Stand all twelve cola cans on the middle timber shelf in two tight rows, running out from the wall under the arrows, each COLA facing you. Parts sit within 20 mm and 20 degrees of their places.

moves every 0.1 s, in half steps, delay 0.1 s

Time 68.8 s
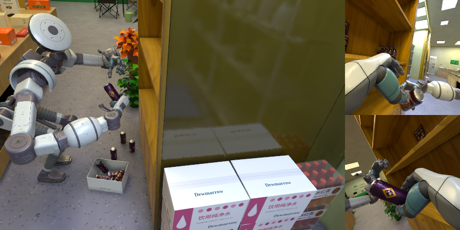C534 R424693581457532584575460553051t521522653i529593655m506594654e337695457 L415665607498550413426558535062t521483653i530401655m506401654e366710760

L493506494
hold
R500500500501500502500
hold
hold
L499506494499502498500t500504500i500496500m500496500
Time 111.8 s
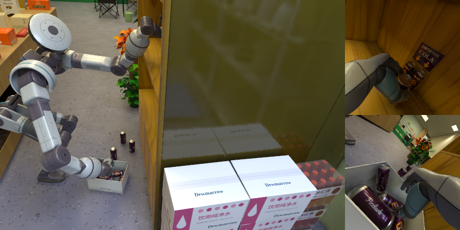C534 R398871590524594526489476596059t522518653i530598654m505598655e349743487 L521614634580556479475500403050t521476653i529406655m505406655e414674664

R465484488487520468500
R466482494484518470500
R466480498481516474500
R470478501476516478500
R471480500474516482500
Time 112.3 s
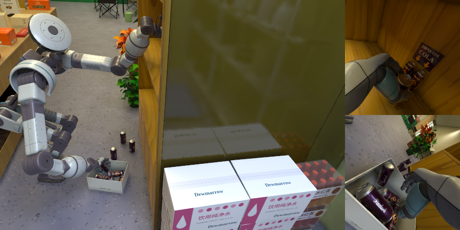C534 R390867588548588506500493600059t522518653i530598654m505598655e332744480 L520613634580556479475500403050t521476653i529406655m505406655e414674664

R477482498471516485500
R480486494472514491500
R484488494475512494500
R488494494480508496500
R491498495486506498500
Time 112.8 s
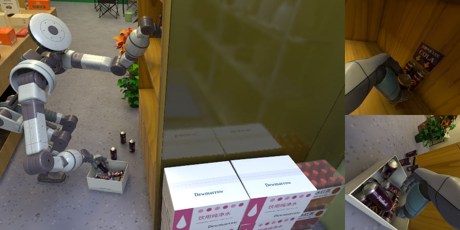C534 R386863585554582483512513599059t522518653i530598654m505598655e335744481 L521614634580556480475500403050t521476653i529406655m505406655e414674664

R496498497 Lt502470493m501512497
R498498501497502499500
hold
hold
hold
